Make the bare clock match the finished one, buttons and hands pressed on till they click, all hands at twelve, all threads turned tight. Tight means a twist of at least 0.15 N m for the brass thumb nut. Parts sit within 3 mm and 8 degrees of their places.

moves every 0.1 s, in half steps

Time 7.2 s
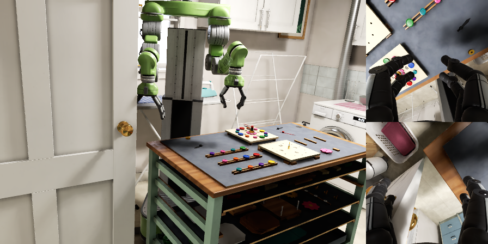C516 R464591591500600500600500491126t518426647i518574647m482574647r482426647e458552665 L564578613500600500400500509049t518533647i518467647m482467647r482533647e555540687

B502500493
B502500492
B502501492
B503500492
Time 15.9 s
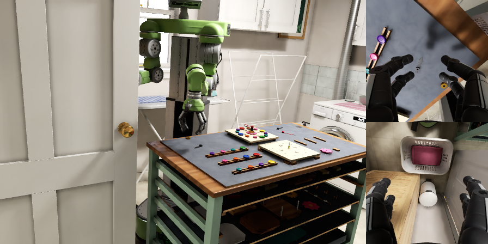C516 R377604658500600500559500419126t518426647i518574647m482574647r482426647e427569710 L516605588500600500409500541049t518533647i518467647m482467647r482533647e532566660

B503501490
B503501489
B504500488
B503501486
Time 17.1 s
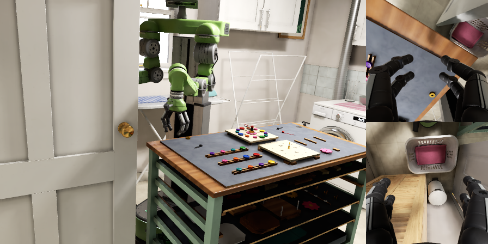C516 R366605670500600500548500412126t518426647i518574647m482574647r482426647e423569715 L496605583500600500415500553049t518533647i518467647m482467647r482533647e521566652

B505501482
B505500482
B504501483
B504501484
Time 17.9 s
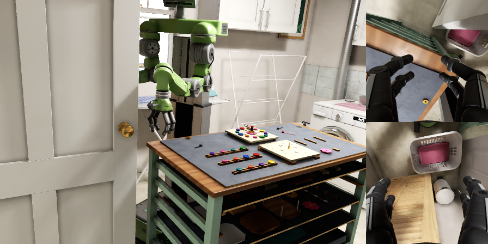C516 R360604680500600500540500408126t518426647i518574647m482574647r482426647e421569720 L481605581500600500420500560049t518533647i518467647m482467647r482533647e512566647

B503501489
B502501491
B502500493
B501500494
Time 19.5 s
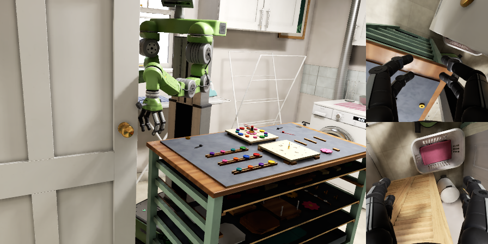C516 R356605686500600500534500406126t518426647i518574647m482574647r482426647e419569722 L470605580500600500424500565049t518533647i518467647m482467647r482533647e506566644

B502501491
B502501491
B502501491
B502500491
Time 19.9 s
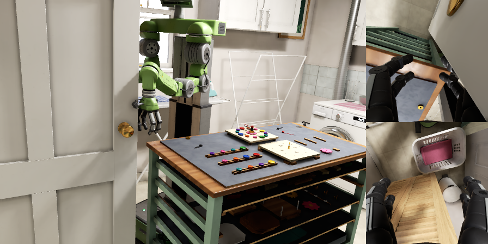C516 R355604689500600500531500405126t518426647i518574647m482574647r482426647e419569724 L467605580500600500426500567049t518533647i518467647m482467647r482533647e504566643

B502500491
B503500492
L489500500 B498499507
B495497520
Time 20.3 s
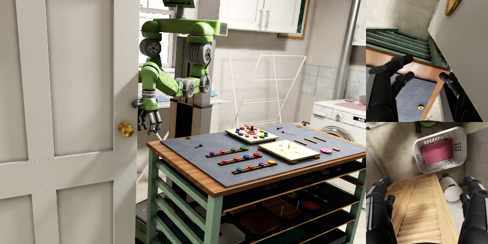C516 R356603691499600500530500405126t518426647i518574647m482574647r482426647e419569724 L467604580500600500427500568049t518533647i518467647m482467647r482533647e503566643

B495497521
L503498503
hold
hold
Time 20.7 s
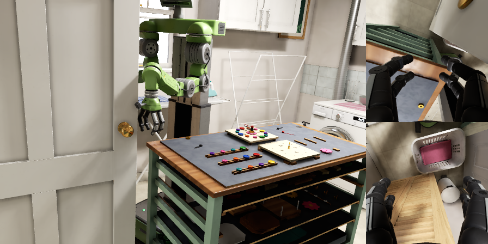C516 R356605687500600500534500406126t518426647i518574647m482574647r482426647e419569723 L470605581500600500424500565049t518533647i518467647m482467647r482533647e506566645

hold
hold
hold
hold
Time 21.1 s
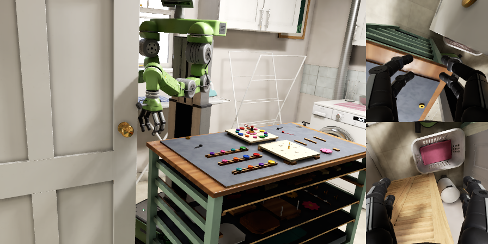C516 R356605686500600500534500406126t518426647i518574647m482574647r482426647e419569723 L471605580500600500424500565049t518533647i518467647m482467647r482533647e506566644

hold
hold
hold
hold
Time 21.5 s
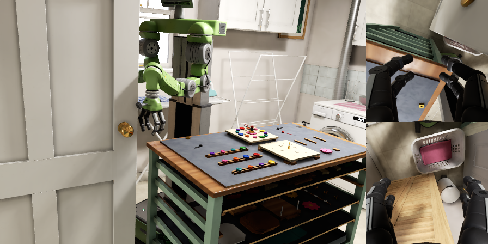C516 R356604687500600500534500406126t518426647i518574647m482574647r482426647e419569723 L471605580500600500424500565049t518533647i518467647m482467647r482533647e506566645

hold
hold
hold
L539500497
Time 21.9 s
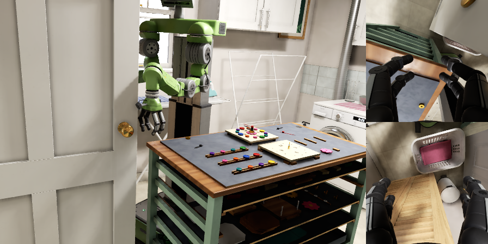C516 R356605687500600500534500406126t518426647i518574647m482574647r482426647e419569723 L471605580500600500424500565049t518533647i518467647m482467647r482533647e506566645

L579502492503502499500
L608502489503504497500
L621502487504504495500
L628504485504504495500
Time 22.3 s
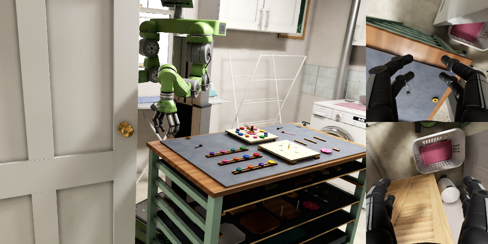C516 R356604687500600500534500406126t518426647i518574647m482574647r482426647e419569723 L490606578502600502426500567049t518533647i518467647m482467647r482533647e513567646

L626504485506504496500e532506492
L626504485506504494500e531506485
L626504485505504493500e531500483
L629502484505504493500e532496482
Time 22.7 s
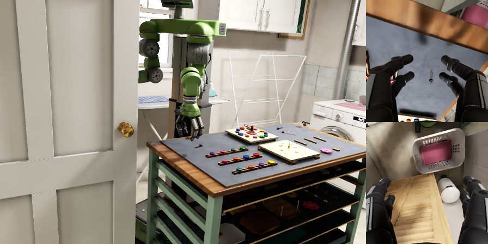C516 R356605687500600500534500406126t518426647i518574647m482574647r482426647e419569723 L517607575505600506428499569049t518533647i518467647m482467647r482533647e520567644

L628502485505504493500
L628504485505504493500
L626504485505506493500e537496468
L626502485505506493500e539484467
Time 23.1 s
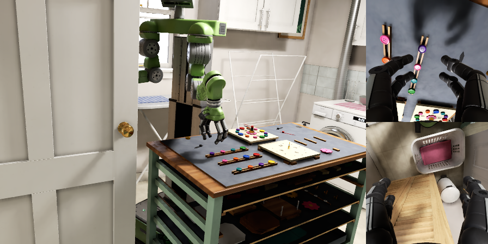C516 R356604687500600500534500406126t518426647i518574647m482574647r482426647e419569723 L543608572508599510430499571049t518533647i518467647m482467647r482533647e528567639

Re498502499 L626502485503504492500e540476470
Re498506499 L626504485503504492500e545476469
L624504486503504492500e546486465
L606506488
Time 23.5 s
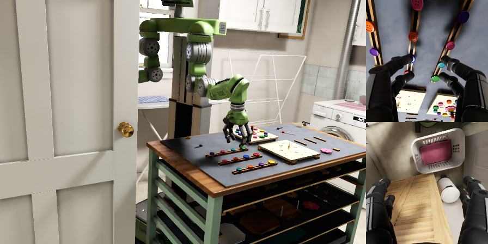C516 R356604687500600500534500406126t518426647i518574647m482574647r482426647e419569723 L569609568512598513432499573049t518533647i518467647m482467647r482533647e537562632

L582510490499502496500
L544506494
hold
hold
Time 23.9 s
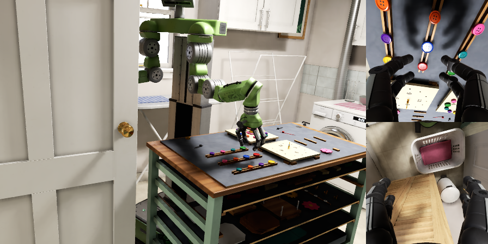C516 R357604686500600500534500406126t518426647i518574647m482574647r482426647e419569722 L581611567514598513432499574049t518533647i518467647m482467647r482533647e542563629

hold
L499498502
hold
L502510501
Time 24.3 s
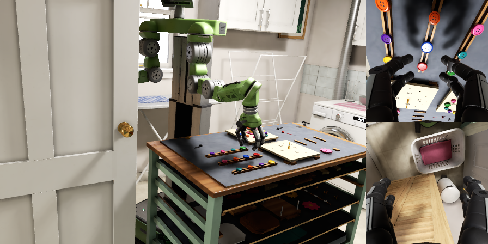C516 R356604687500600500534500406126t518426647i518574647m482574647r482426647e419569722 L580610567514598513432500574049t518533647i518467647m482467647r482533647e542563629

L500528500
L497542501
L497544501
L499536502
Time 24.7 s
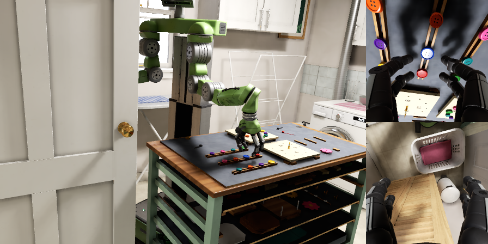C516 R356604686500600500534500406126t518426647i518574647m482574647r482426647e419569722 L580618567514598513432500574049t518533647i518467647m482467647r482533647e542567629

L499524502
L501514504
hold
hold
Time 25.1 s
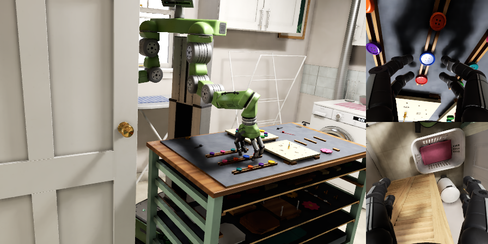C516 R356604686500600500534500406126t518426647i518574647m482574647r482426647e419569722 L580622567514598513432500574049t518533647i518467647m482467647r482533647e542569629

hold
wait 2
L499496502
hold
L499496502
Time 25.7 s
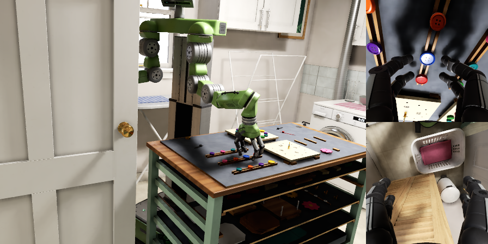C516 R356604687500600500534500406126t518426647i518574647m482574647r482426647e419569722 L580622567514598513432500574049t518533647i518467647m482467647r482533647e542569629

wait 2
Lt500497500i500503500m500503500r500497500
L499500502t500491500i500509500m500509500r500491500
Lt500488500i500512500m500512500r500488500
L501498503t500488500i500513500m500513500r500488500
